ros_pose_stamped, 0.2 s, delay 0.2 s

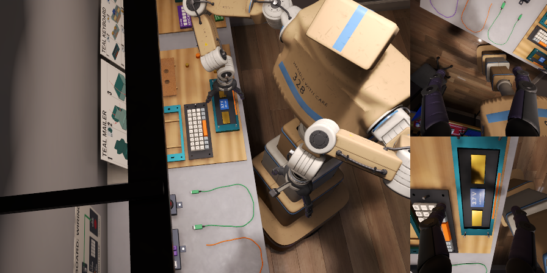R 198 -330 74, -1 -1 -100, -88 48 1, 126, tips 0 -72 147, 0 73 147. L 353 207 472, 0 0 -100, 0 -100 0, 126, tips 0 75 146, 0 -74 147. Base. Camera 721 395 1633, -21 -37 -91, -83 56 -3
right_pose: {position: {x: 0.1984, y: -0.3303, z: 0.0742}, orientation: {x: 0.509, y: -0.861, z: -0.001, w: 0.007}}
right_gripper: {position: 0.1261}
right_thumb: {thumb_x: 0.0000, thumb_y: -0.0720, thumb_z: 0.1468}
right_index: {index_x: 0.0000, index_y: 0.0727, index_z: 0.1470}
left_pose: {position: {x: 0.3528, y: 0.2072, z: 0.4723}, orientation: {x: -1.000, y: 0.000, z: 0.001, w: 0.000}}
left_gripper: {position: 0.1261}
left_thumb: {thumb_x: 0.0000, thumb_y: 0.0746, thumb_z: 0.1460}
left_index: {index_x: 0.0000, index_y: -0.0740, index_z: 0.1466}
base: {forward: 0.0000, left: 0.0000, turn_left: 0.000}

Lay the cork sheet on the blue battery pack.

right_pose: {position: {x: 0.2004, y: -0.3340, z: 0.0788}, orientation: {x: 0.501, y: -0.865, z: -0.001, w: 0.007}}
right_gripper: {position: 0.1192}
right_thumb: {thumb_x: 0.0000, thumb_y: -0.0622, thumb_z: 0.1457}
right_index: {index_x: 0.0000, index_y: 0.0624, index_z: 0.1468}
left_pose: {position: {x: 0.3529, y: 0.2072, z: 0.4723}, orientation: {x: -1.000, y: 0.000, z: 0.001, w: 0.000}}
base: {forward: 0.0002, left: 0.0001, turn_left: 0.000}
